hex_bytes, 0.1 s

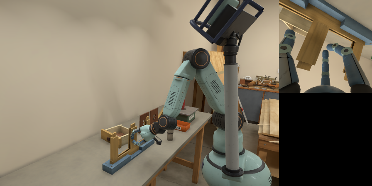R -12 488 999, -66 60 46, -60 -5 -80, 58, tips 0 -87 144, 11 6 146, -10 6 147. Base. Camera 617, 1 21 98, 100 -3 0

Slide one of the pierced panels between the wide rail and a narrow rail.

7E674E76B8737E29879AA80080F803800800800800800800800800800
